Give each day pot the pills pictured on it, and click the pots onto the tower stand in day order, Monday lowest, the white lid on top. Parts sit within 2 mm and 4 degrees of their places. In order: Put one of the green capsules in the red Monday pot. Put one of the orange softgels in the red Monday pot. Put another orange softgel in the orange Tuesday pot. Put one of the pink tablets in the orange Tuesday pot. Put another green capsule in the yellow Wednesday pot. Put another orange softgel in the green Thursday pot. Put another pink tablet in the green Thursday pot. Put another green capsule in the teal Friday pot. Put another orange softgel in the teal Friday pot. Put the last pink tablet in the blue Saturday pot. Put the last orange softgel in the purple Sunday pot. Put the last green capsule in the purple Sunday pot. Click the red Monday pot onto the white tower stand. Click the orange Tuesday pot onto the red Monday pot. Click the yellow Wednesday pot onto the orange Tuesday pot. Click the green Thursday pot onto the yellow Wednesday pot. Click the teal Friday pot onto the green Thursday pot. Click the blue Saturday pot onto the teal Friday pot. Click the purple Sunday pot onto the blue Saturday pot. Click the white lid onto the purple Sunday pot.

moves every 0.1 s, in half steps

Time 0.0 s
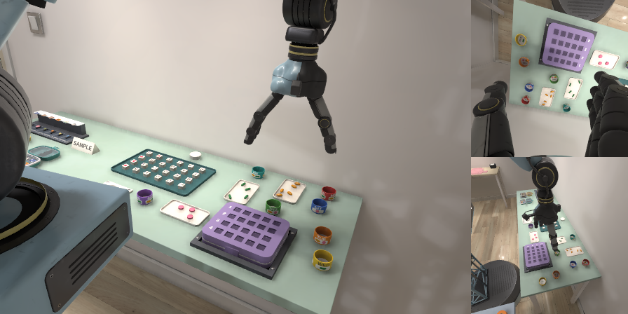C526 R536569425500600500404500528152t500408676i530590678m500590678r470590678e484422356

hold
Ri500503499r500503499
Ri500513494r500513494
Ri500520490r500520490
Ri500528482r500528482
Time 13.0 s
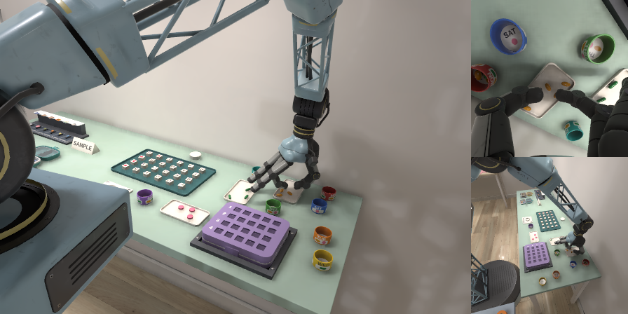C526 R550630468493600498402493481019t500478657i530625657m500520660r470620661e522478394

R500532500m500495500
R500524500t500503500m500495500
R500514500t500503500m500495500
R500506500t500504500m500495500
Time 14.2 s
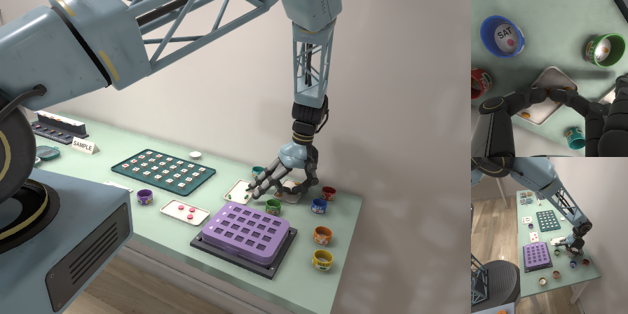C526 R550632468493600499402493483003t500483657i530618663m500510659r470616665e523480395

R511446458500524497500m500498499r500501499
R517440424500544497500
R528454393500562497500t500502499i500497502e479420450
R533478369499574496500i500497502r500498501e482432453
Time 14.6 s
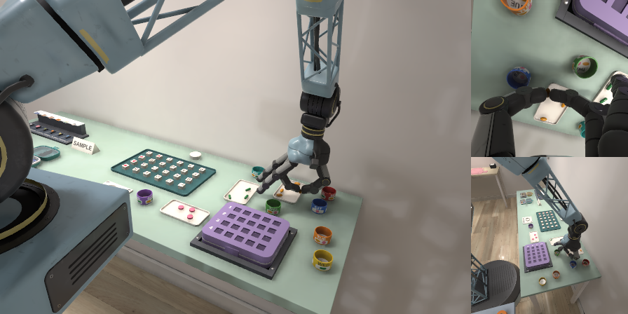C526 R554623451496600501401496516003t500483658i530612666m500510659r470617664e519466387

R534496361499580496500r500497502e484446459
R534500361499580496500r500496503e489456463
R530508377497570497500r500496503e493472473
R523516404497556497500e500490486
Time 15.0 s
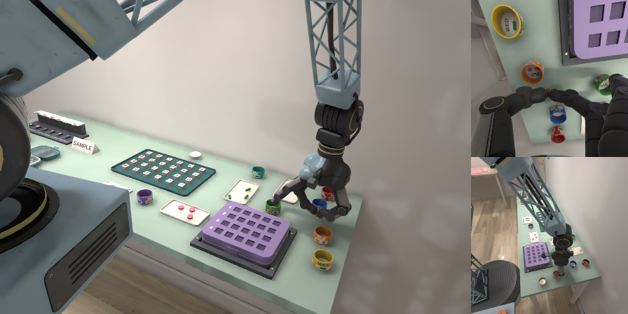C526 R561623425499600502423498564003t500483658i530611668m500510659r470612667e517457379

R516528442496534499500e507506499
R509530472496516499500
R501522493
hold
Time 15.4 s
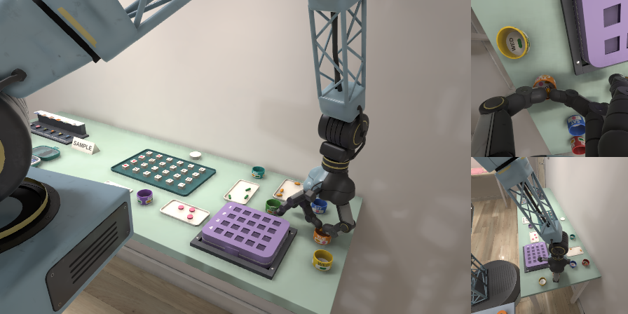C526 R562628419500600500431500573003t500483658i530611668m500510659r470611668e519459380

hold
hold
R500502500m500498500
R499498499t500501500m500499500
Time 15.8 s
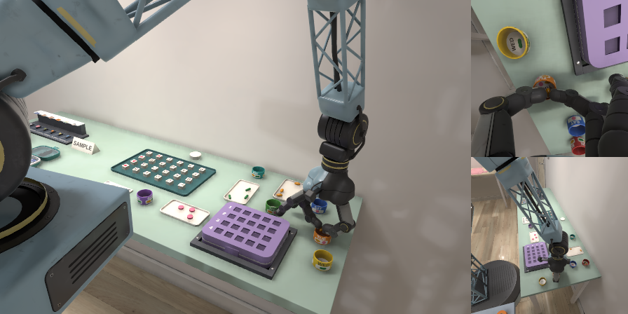C526 R562628419500600500431500572003t500483658i530611668m500510659r470611668e518459380

R494484500t500499500m500501500
R486464503501500501500
R458440511t500498500m500502500
R425426518501500501500t500496500i500506496m500506500r500506496
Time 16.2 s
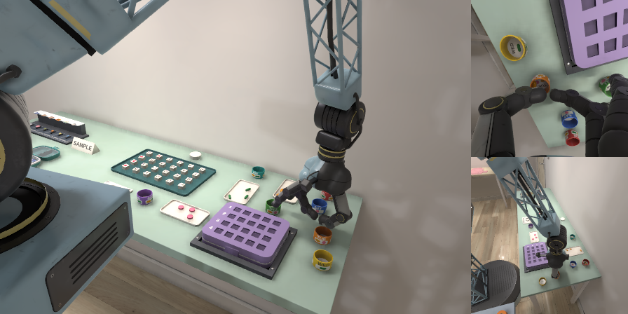C526 R557620420500600501431499572005t500482658i530611668m500511660r470611668e515453378

R388438530503500503500t500493500i500510493m500509500r500509493
R367464534504500504500t500491500i500511492m500512500r500510492
R360488535t500492500i500508493m500510501
R359496537503500506500t500495500i500505496
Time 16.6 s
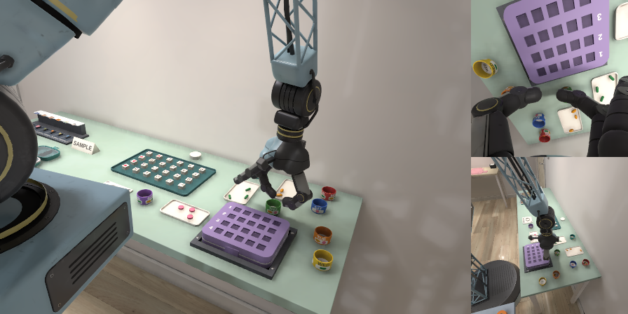C526 R530613427498600503431497572026t500474658i530621660m500523660r470618663e501442380

R356500537503500506500t500498500r500505496
R359502534504500504500i500505496r500505496
R360508535504500504500m500501500r500505496
R359518537504500504500i500502498r500504496
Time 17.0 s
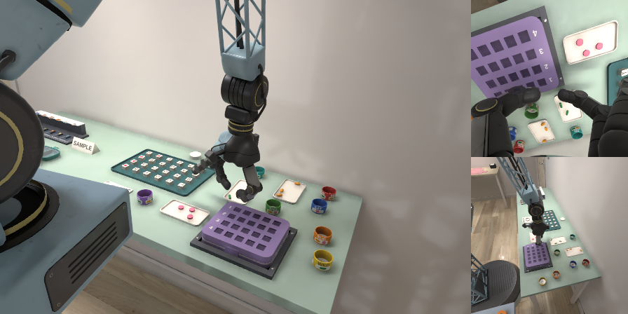C526 R501614434496600506431493572029t500473658i530625657m500525660r470623659e489438387

R364542534503500506500
R374562530503500506500
R405562521r500504496
R441544514r500503497
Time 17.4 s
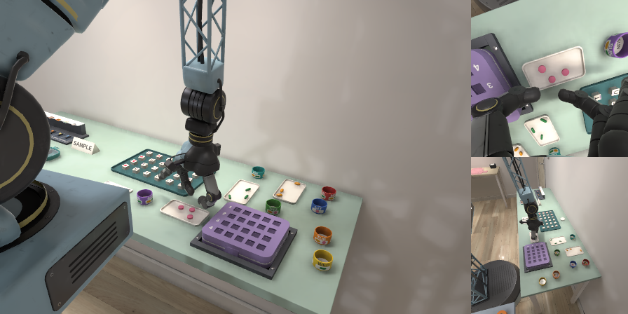C526 R479625440493600507432491572029t500473658i530625657m500525660r470621660e480444401

R473520507
R492508503
Rr500503497
R500500500501498501500
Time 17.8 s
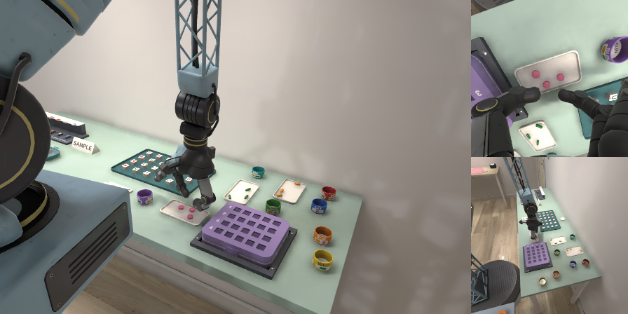C526 R476627440493600507432490572029t500473658i530625657m500525660r470619662e479446404

Rr500503497
Rr500503497
Rt500502500m500498500r500506495
R500510497t500505500m500495500
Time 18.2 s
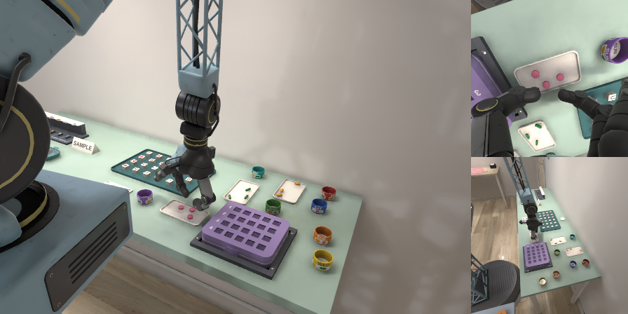C526 R476627440493599507431489572029t500473658i530625657m500525660r470619662e480446404

R501524496m500495500
R501532496t500504500m500495500
R501532499t500503500m500495500
R500524500t500503500m500495500
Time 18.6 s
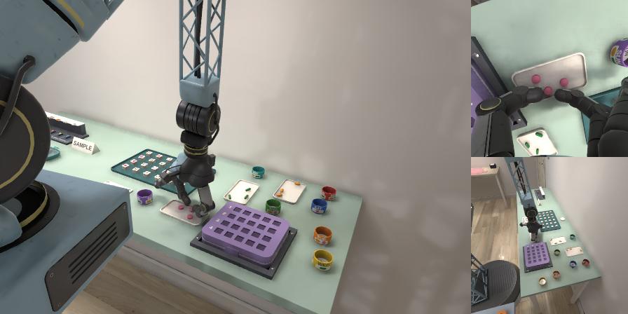C526 R477633439492599507431489572017t500478658i530625657m500518660r470624657e482450407

R500516500t500503500m500495500
Rt500504500m500495500
Rt500504500m500495500
Rt500504500m500495500
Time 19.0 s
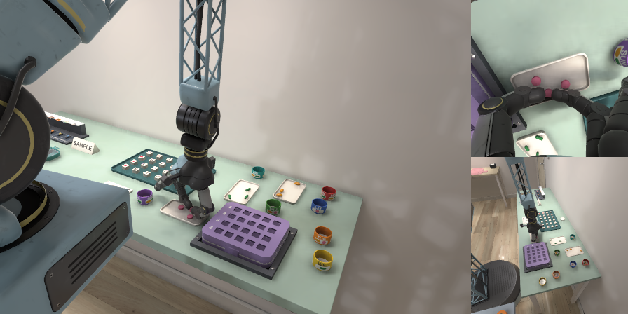C526 R477634439493599507431490572009t500481659i530625657m500513661r470624657e482452409

Rt500500499m500499499
Rt500501499i500497503m500497498r500498501
Rt500501498i500494505r500496503
R500498500t500502499i500493506m500496498r500495504
R500486500r500498502
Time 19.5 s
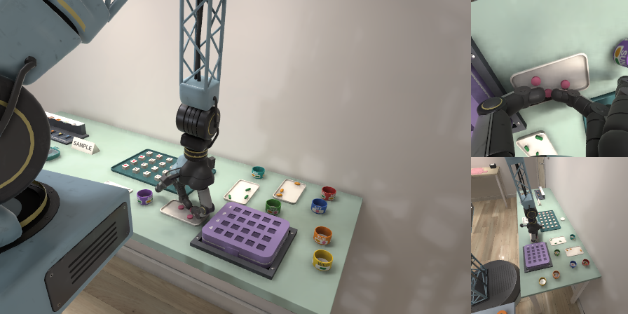C526 R477634439493599507431489572009t500481658i530620661m500513660r470617664e482452408

R501470499500502500500i500495504
R513444496500510500500
R530430490500520500500
R562438483499540499500i500498502r500500499e490452448
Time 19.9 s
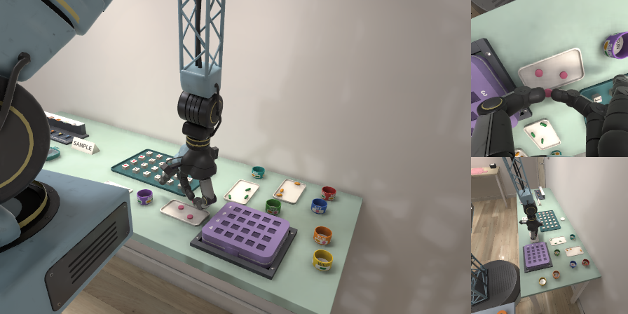C526 R479624439493599508436489576008t500481658i530615665m500513660r470617664e480444401

R591460475496560499500
R613482472496576499500
R624496466496582499500i500501499r500503498
R630500463496586499500
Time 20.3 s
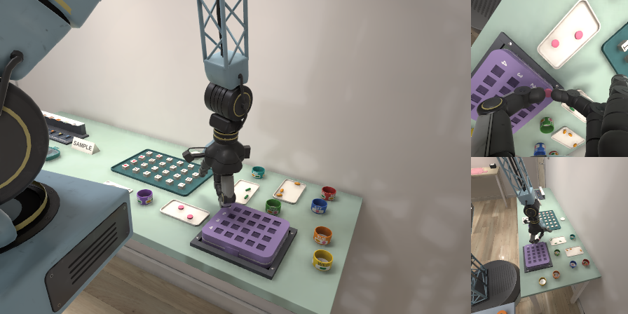C526 R501619433498600508480492598008t500481658i530614666m500513660r470612667e483440395

R629500465494586500500
R629500465494586500500i500499500
R629502465494584500500
R630502466497584500500i500497502e520528520
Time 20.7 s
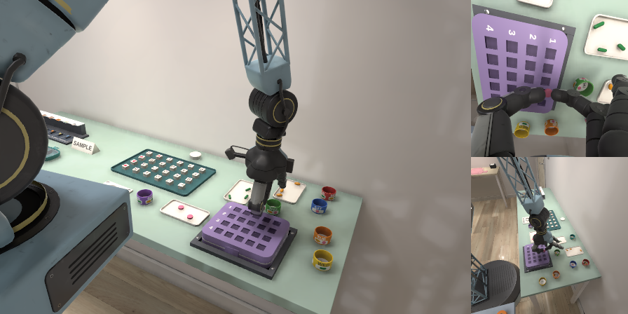C526 R524619427501600505533496594008t500481658i530614665m500512660r470616664e488444395

R630500466497584500500i500497502e521534524
R629502465496584501500
R624506466496582501500
R606522473499570501500
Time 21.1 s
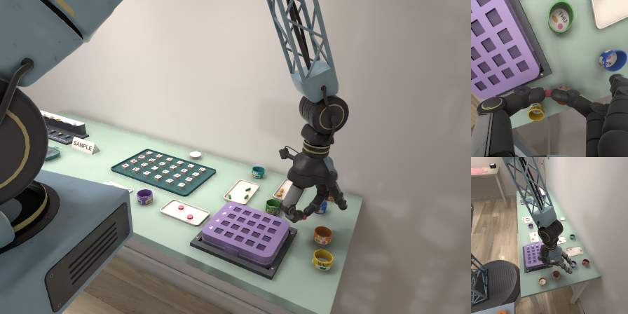C526 R553620419500600501585499553008t500481658i530611667m500512660r470616664e494452400

R581538479499554501500
R548542486500532500500
R523534494499514499500
R506518497
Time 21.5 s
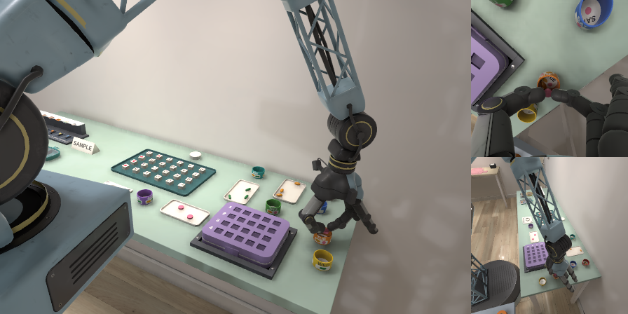C526 R565627416499600500596501528008t500481658i530611667m500513660r470616664e501462403

hold
hold
hold
R499500501m500497499
